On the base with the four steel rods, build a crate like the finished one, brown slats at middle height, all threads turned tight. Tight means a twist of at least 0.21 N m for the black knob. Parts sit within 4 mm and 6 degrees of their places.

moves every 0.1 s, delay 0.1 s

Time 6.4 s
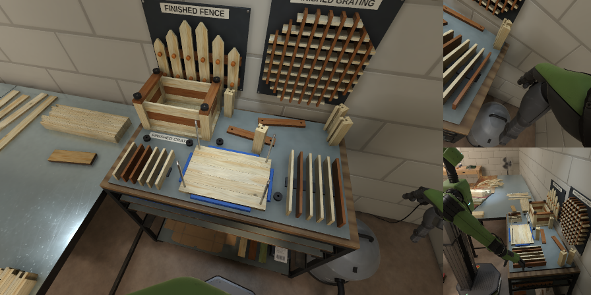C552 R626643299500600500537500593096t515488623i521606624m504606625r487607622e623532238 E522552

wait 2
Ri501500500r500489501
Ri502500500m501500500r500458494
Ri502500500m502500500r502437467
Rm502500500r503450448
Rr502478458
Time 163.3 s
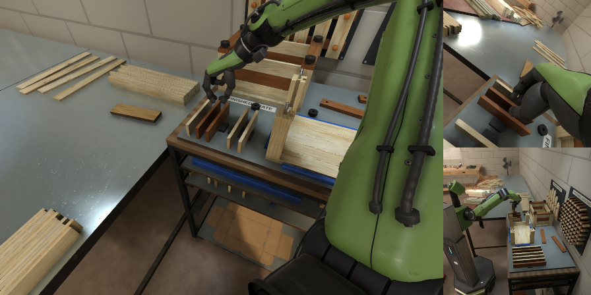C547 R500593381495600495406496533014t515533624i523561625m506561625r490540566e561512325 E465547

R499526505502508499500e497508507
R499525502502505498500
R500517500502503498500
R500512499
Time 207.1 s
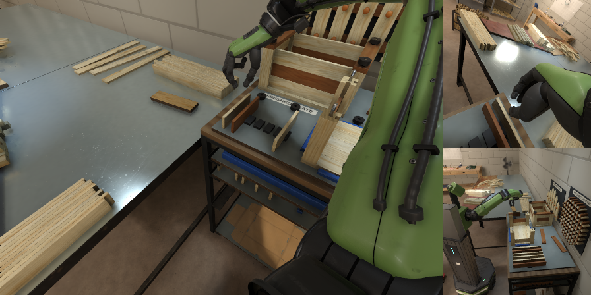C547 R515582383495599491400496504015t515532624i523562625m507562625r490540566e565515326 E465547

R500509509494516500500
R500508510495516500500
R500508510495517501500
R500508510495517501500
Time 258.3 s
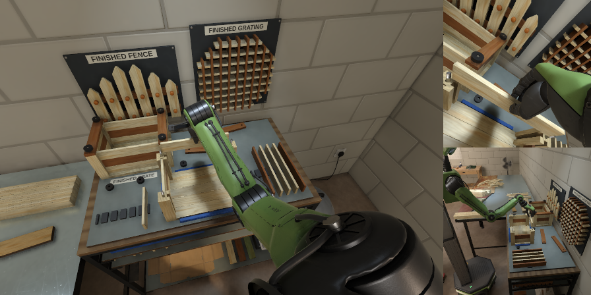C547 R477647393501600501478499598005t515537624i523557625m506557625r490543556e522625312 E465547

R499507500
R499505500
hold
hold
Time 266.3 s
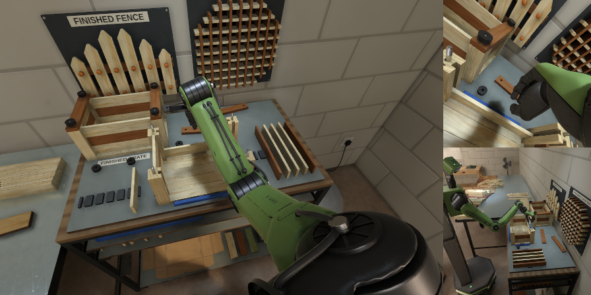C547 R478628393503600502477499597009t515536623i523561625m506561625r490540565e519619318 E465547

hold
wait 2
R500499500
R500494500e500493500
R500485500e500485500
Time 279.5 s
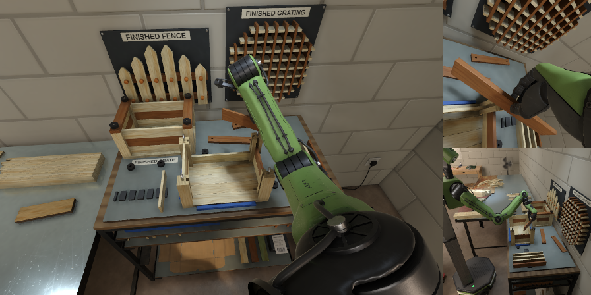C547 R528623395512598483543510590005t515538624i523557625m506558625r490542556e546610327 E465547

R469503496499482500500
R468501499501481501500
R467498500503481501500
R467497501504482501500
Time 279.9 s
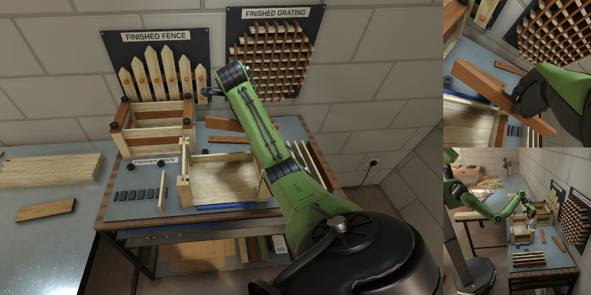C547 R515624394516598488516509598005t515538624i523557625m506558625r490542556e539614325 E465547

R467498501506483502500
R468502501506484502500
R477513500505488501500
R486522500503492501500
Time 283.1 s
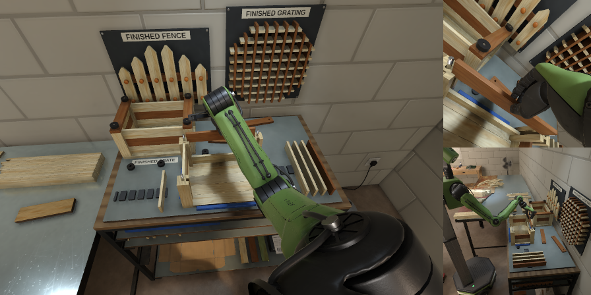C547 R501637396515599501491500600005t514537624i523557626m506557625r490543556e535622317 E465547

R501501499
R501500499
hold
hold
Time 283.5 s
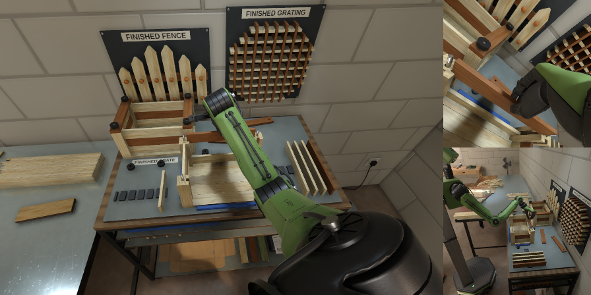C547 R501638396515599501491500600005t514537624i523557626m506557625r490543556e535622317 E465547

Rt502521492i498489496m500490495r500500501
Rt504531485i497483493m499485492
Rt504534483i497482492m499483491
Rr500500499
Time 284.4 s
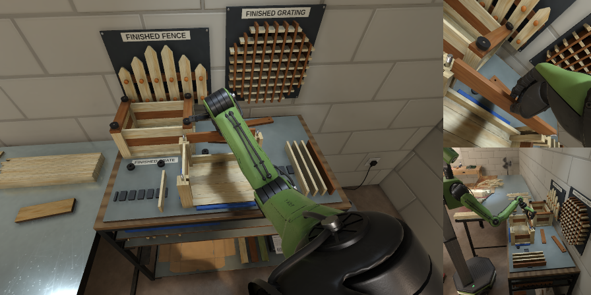C547 R501638396515599501491500600003t515538624i525556625m507557625r490543556e535622317 E465547

R499523500e499521500
R499525500e500522499
R499524499e500522499
R499521499e500521500
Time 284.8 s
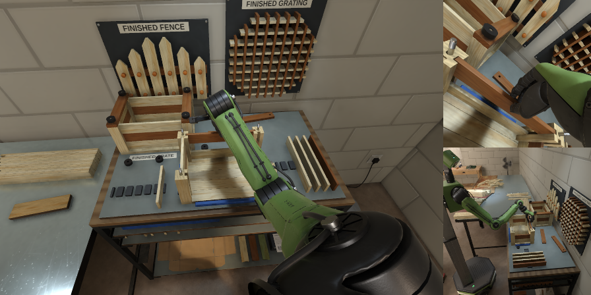C547 R501640396515599501491500600003t515538624i525556625m507557625r490543556e535623316 E465547

R499519500e499520501
R499519500t505534482e499520501
R499518500e499520501
R499511499e498516502
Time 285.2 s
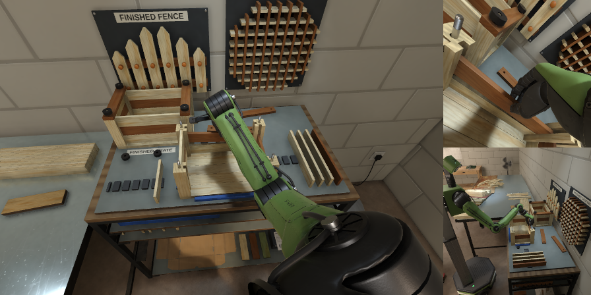C547 R501639396515599501491500600003t515538624i526556625m507557625r490543556e535623316 E465547

R499503499
hold
hold
hold
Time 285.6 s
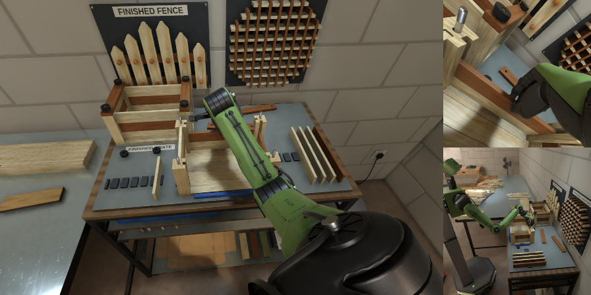C547 R501638396515599501491500600003t515538624i526556625m507557625r490543556e535622317 E465547

hold
Rt503519492i496490496m499491496
Rt500502500i500499500m500499500
Rt500499500i501501500m500501500
Rt500498500i501503500m500503500
Rt500497499i500503499m500504499
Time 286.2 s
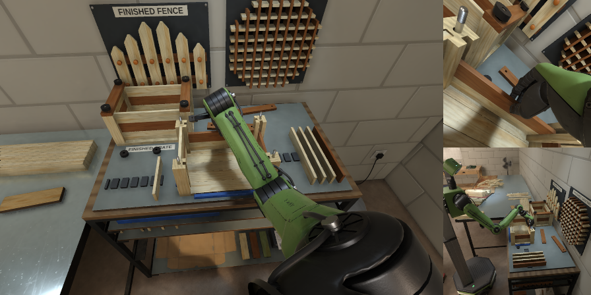C547 R501638396515599501491500600007t515536625i526558626m507558625r490543556e535622317 E465547

Rt500493500i500507500m500507500r500499502
Rt500492500i499507500r500499505
Rt500495500i498505500r500499505
Ri498501500r500499505
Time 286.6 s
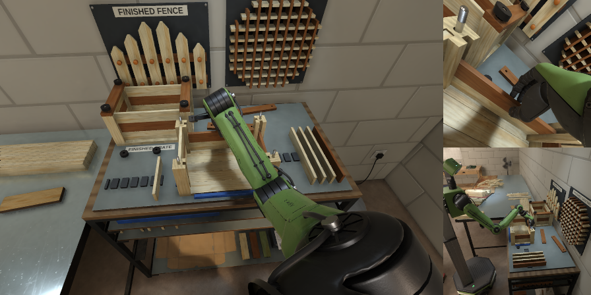C547 R501638396515599501491500600021t515529624i525565625m507565625r490542559e535622317 E465547

Ri499500500r500499505
Rr500499505
Rr500499503
R500500500
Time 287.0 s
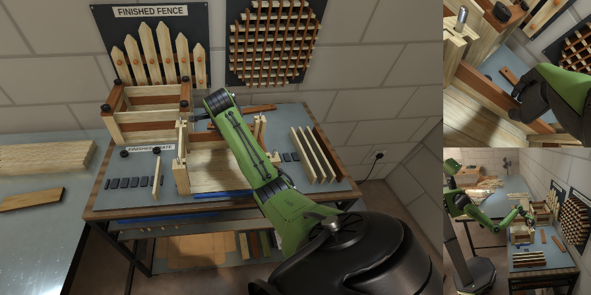C547 R501638396515599501491500600022t515528624i524566625m507566625r490541565e535622317 E465547

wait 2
R500499500
R500494500e500494500
R500486500e500486500
R500478500e500479501
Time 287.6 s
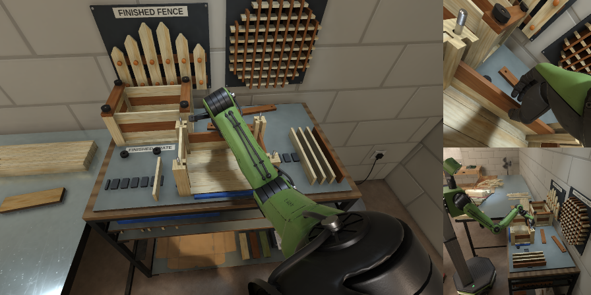C547 R501638396515599501491500600022t515528624i524566625m507566625r490540566e535622317 E465547

R500473499e499477502
R500474500e499477502
R500477500e500478501
R500478500e500478500
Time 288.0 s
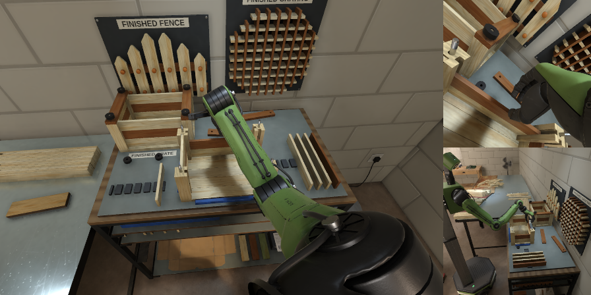C547 R501636396515599501491500600022t515528624i524566625m507566625r490540566e535622318 E465547

R500478500e500478500
R500479500e500479500
R500480500e500479500
R500480500e500479500
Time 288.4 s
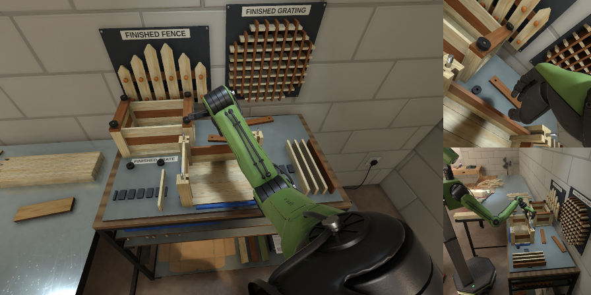C547 R501636396515599501491500600022t515528624i524566625m507566625r490540566e535622318 E465547

R500483500e501480498
R500490499e501486498
hold
hold
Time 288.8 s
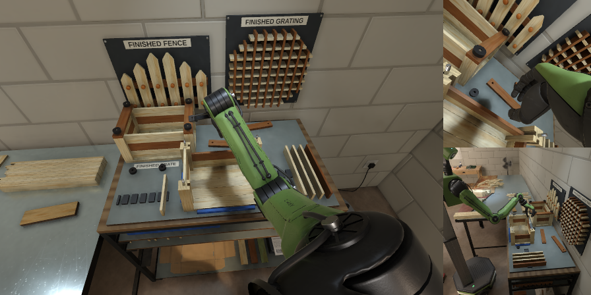C547 R501638396515599501491500600022t515528624i524566625m507566625r490540566e535622317 E465547

hold
hold
hold
R504497500499503500500m499499500
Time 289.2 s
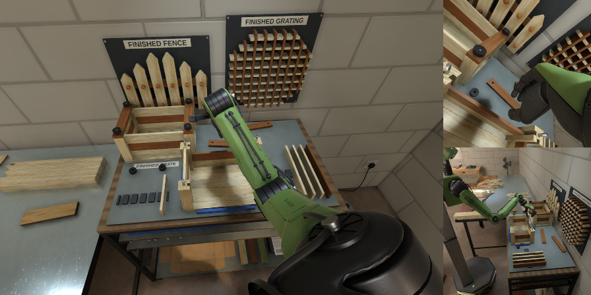C547 R501638395515599501491500600022t515528624i524566625m507566625r490540566e535622317 E465547

R508496501499506501500t501509498i499495499m499495498r500500499
R514494502498510501500t500503500i500497500m500496500r500500501
R520493502498513501500t501507498i500496499m500497499r500500499
R524493502498516501500t502517494i499491497m500492497r500500498
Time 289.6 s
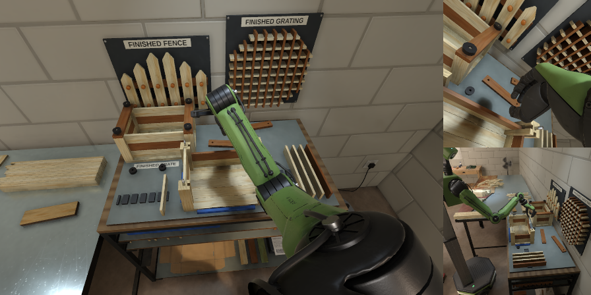C547 R507636396513599497504503600014t515533623i524562625m506562625r490540566e538620319 E465547

R528494502498517501500t500501500i500499500m500499500r500501500
R531495502499518501500t500506498i499496499m500496499r500500499
R534496503499518500500t499491504i501504502m500503502r500500501
R536499503499518499500t499492503m500503502r500500501
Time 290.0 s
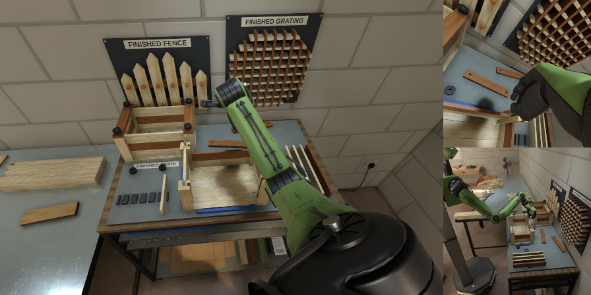C547 R517634397510599492527505596002t516541621i523558624m506558623r490540565e542618321 E465547

R538501502500518499500
R539505501500518498500r500500501
R540509501500518498500m500501500
R541515499499518497500
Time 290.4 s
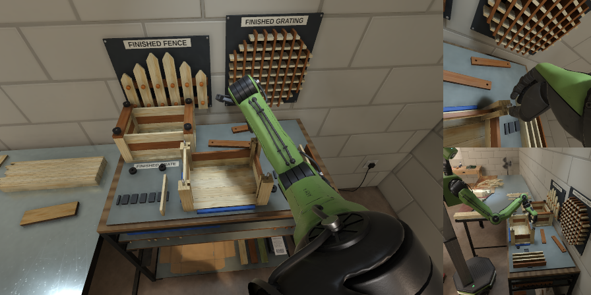C547 R535636398509599489554504584014t515532624i524561625m506561626r490540566e552614322 E465547

R540521497499518497500
R537527495499518497500
R535533492498518498500
R532538489497518498500
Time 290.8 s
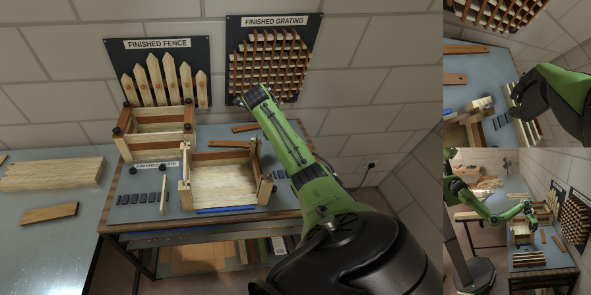C547 R551647396509598483575504566014t515532624i524561625m506562625r490540566e558614320 E465547

R530539487497517498500
R528537485498517498500
R527532485499517497500
R527522487501517497500
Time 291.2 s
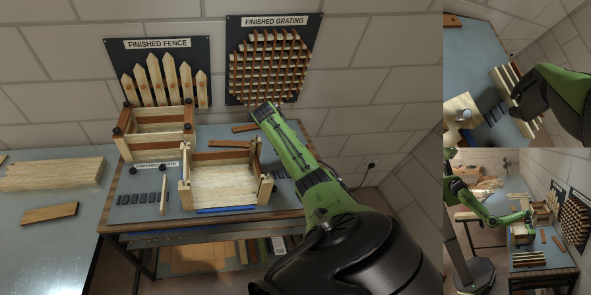C547 R564663390507597478590504544014t515532624i524561625m506562625r490540566e560616318 E465547

R526513491502518497500
R525506494503518497500
R523503497504516497500
R520507499505514498500
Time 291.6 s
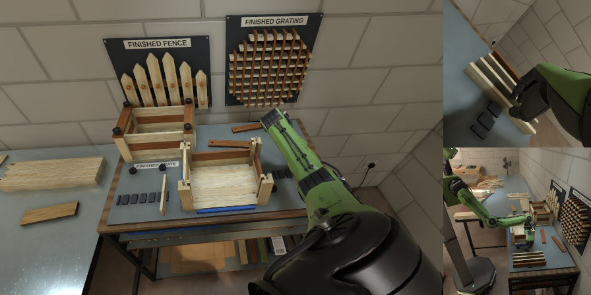C547 R574667387506598481598498520014t515532625i524561625m506562625r490540566e562614318 E465547

R516513499505511499500
R510515499503506500500
R504514499
R500511499501500501500
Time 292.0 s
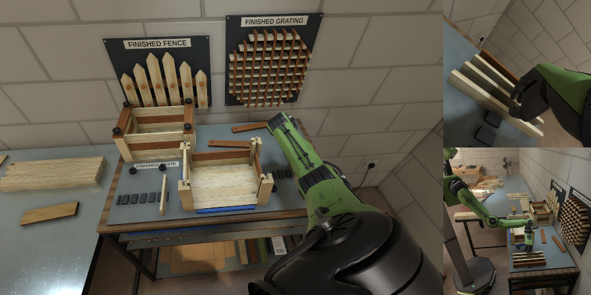C547 R579673387504599485600497509014t515532625i524561625m506562625r490540566e561614319 E465547

R499508499
R500504499
hold
hold
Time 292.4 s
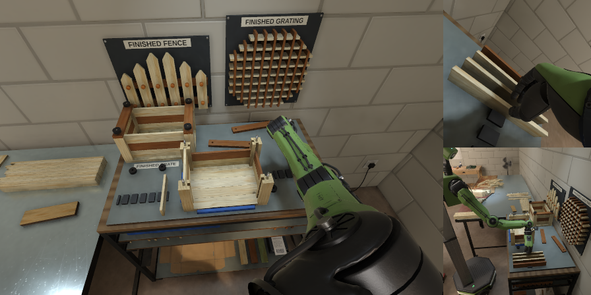C547 R579676387504599485600498509014t515532625i524561625m506562625r490540566e561614319 E465547

hold
R498503500
R497507499500500501500
R497509499
R499508500500500501500
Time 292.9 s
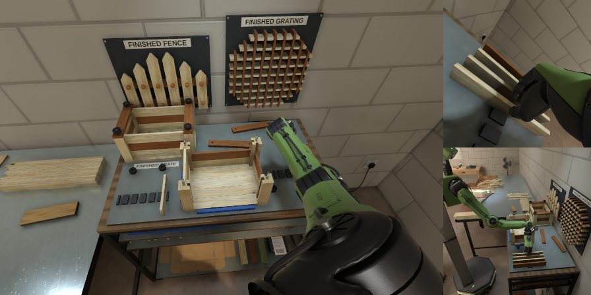C547 R578678387503599485600499509014t515532625i524561625m506562625r490540566e560615319 E465547

R500508500501500501500
R500508500
hold
R499502500
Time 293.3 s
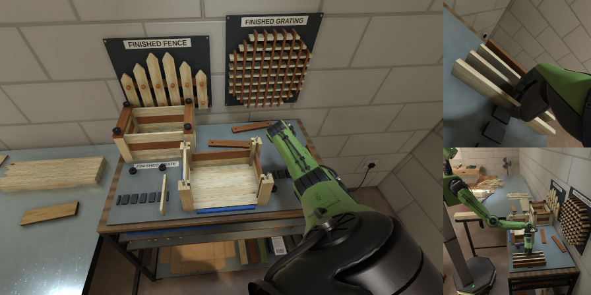C547 R578680387502599486600500509014t515532625i524561625m506561625r490540566e559615319 E465547

Rt500505500i500496500m500496500
Rt500506500i500495500m500495500
Ri500495500
Rt500501500i500495500m500501500
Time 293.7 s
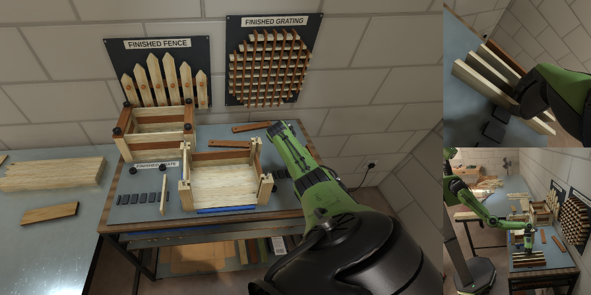C547 R578680387502599486600500509007t515535625i524557626m506557625r490540566e559615319 E465547

Rt501505498i499498499m500499499
Rt501510496i499497498m500497498r500500497
Rt501515495i498495497m500495498
Rt501513496r500500497
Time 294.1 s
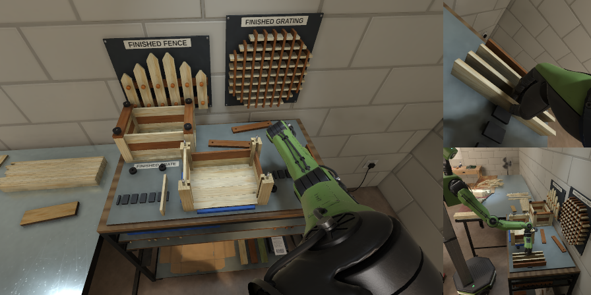C547 R578681387502599486600500509005t515537624i524557625m506557624r490540564e559615319 E465547

Rr500500497
Rr500500497
Rr500500497
hold
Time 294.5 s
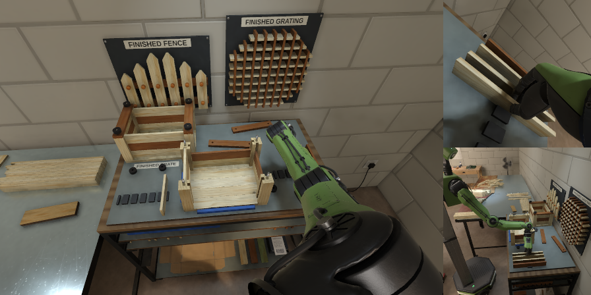C547 R578681387502599486600500509005t515537624i523557625m506557624r490540560e559615319 E465547

R500500501r500501497
R500498501499500500500
R500495501
R499492501499500500500t501511496r500501498
R499489501499500499500
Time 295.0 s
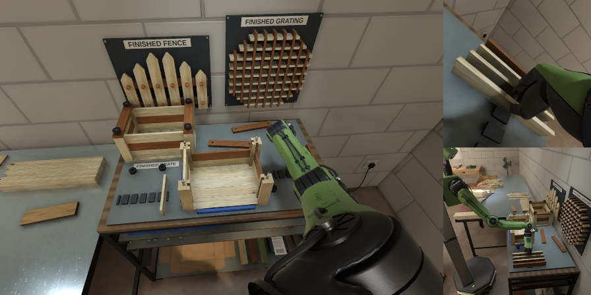C547 R578679387502599485600500509005t515537624i523557625m507557625r490541557e559615319 E465547

R499488501499500499500
R500492500
hold
hold
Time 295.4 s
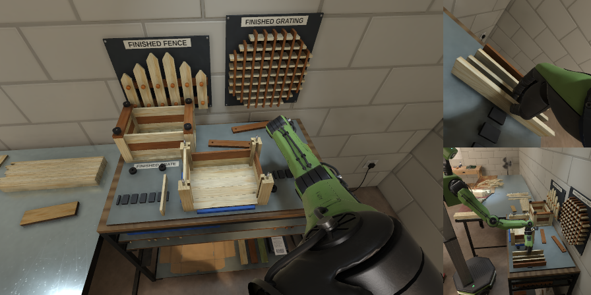C547 R578676387503599484600499509005t515537624i523557625m507557625r490542556e560614319 E465547

hold
hold
R494491504499497501500
R489483509499494502500
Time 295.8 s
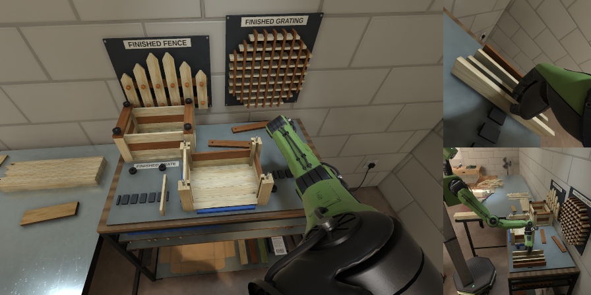C547 R578676387503599484600499510005t515537624i523557625m507557625r490542556e560614320 E465547

R484474512499491502500
R479469513498489502500
R475462514498487503500
R472458515498485503500
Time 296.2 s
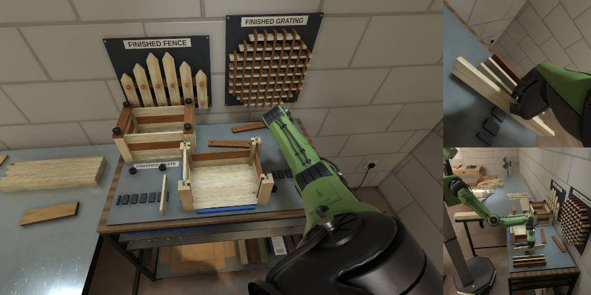C547 R570664392502598482597503524005t515537624i523557625m507557625r490542556e559612322 E465547

R470456514499484503500
R469456512500484503500
R468457510500483503500
R466458508501482503500
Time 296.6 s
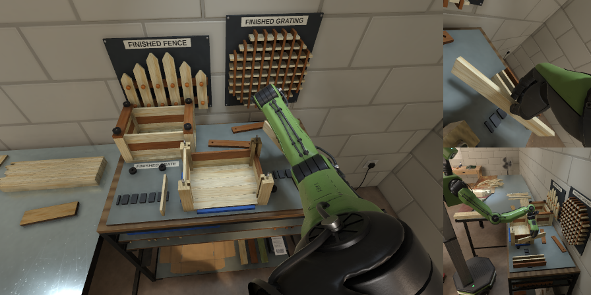C547 R558645398502598482589507546005t515537624i523557625m507557625r490542556e556608325 E465547

R464462507502482503500
R463468506503482503500
R462477504503482503500
R461485502503482503500
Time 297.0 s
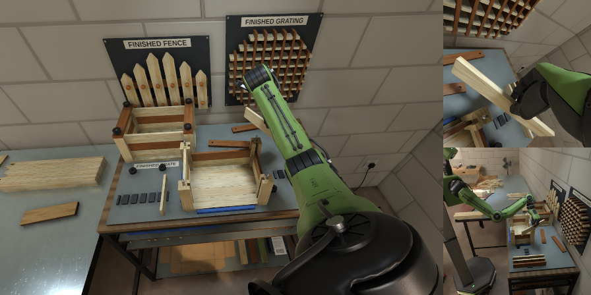C547 R543630401503599486572508568005t515537624i523557625m507557625r490542556e551608328 E465547

R462495499501482502500
R464502497500481501500
R467508495500481500500
R469512494499482499500
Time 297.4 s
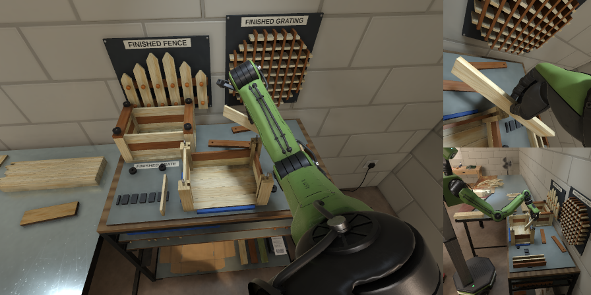C547 R527628400504599488551508586005t515537624i523557625m507557625r490542556e545612326 E465547

R470515492498482499500
R470514491499482499500
R472512491499481498500
R473507492500482498500
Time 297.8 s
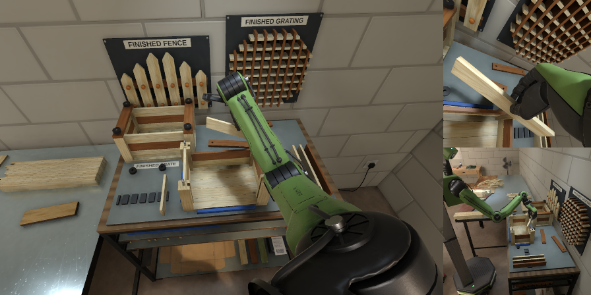C547 R517634397509599488529509595005t515537624i523557625m507557625r490542556e541616323 E465547

R476500494502483499500
R479493497503485499500
R481487499504486499500
R482486501505487499500t500510497i500494498m499494497r500501500
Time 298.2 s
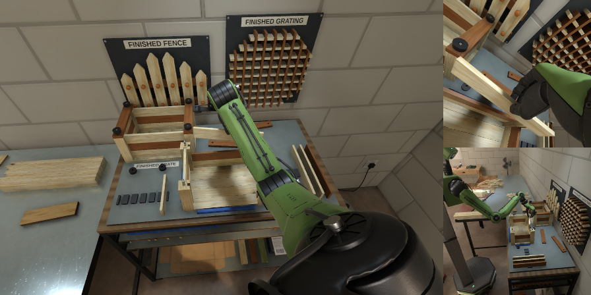C547 R506634395515599494502506600005t515537624i523557625m507557625r490542556e535619320 E465547

R487500501504490499500
R492515501503493500500
R497520500
R499515500
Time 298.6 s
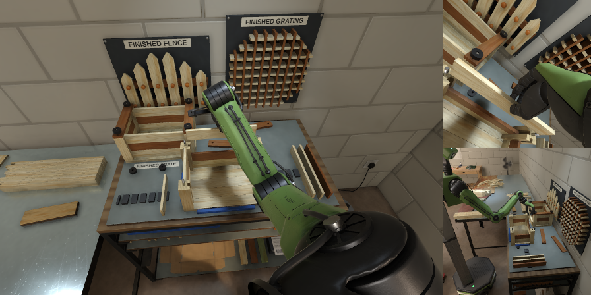C547 R501635395516599502489500599005t515537624i524557625m506557624r490543556e535622317 E465547

R499510500
R499508500
hold
R500501500
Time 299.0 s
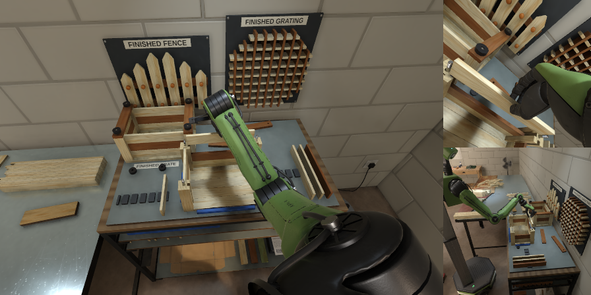C547 R501639396516599501488500599005t515537624i524557625m506557624r490543556e535623316 E465547

hold
hold
R500500500
R501500500500502501500
R501500500499502501500
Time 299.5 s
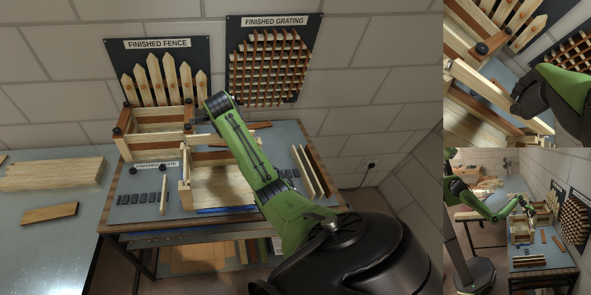C547 R501640396515599501490500599005t515537624i524557625m506557624r490543556e536623316 E465547

R501500501499502500500
hold
R500500500
hold
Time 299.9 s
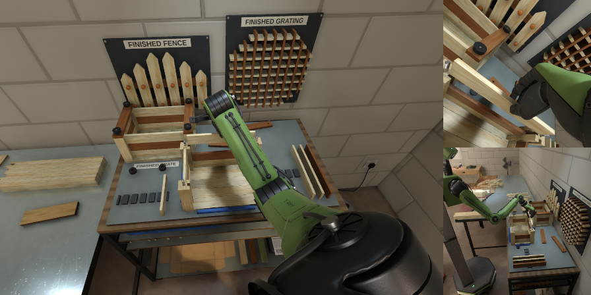C547 R501640396515599500491501600005t515537624i524557625m506557624r490543556e535622317 E465547

hold
R500500500500500500500
Rt501511496m500495498
R499501500
R499502500499501500500
R499504500
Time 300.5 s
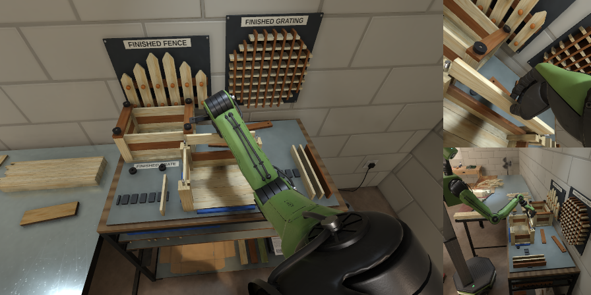C547 R501641396515599499492502600005t515537624i524557625m506557625r490543556e535622317 E465547

R499505501
R499504499500500500500
R500502498
R501501499
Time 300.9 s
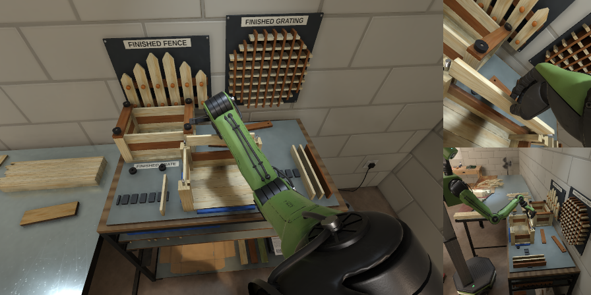C547 R501642396514599499492502600005t515537624i524557625m506557625r490543556e535623316 E465547

R502500501
R502501500
R501502499
R500503499
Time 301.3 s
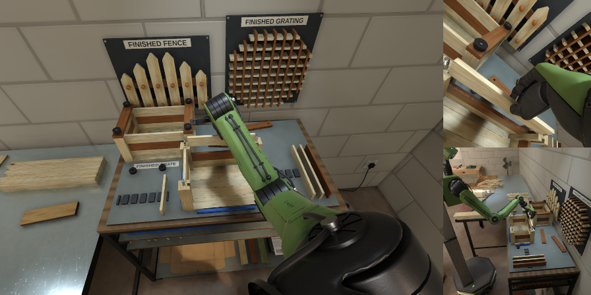C547 R502643396515599499492502600005t515537624i524557625m506557625r490543556e536623316 E465547

R499503501
R499503501
R499501500
Rt502511497i498495498
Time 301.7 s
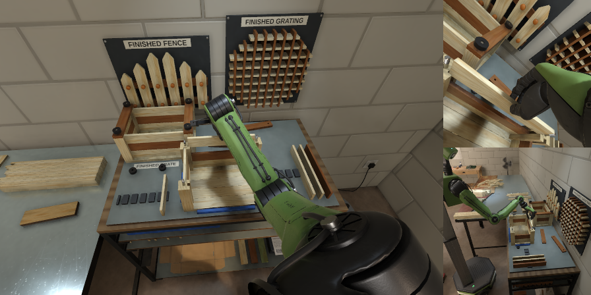C547 R502644396515599499492502600005t515537624i524557625m506557625r490543556e536623316 E465547

R500500499
hold
hold
Rt502514495i499493497m499493496
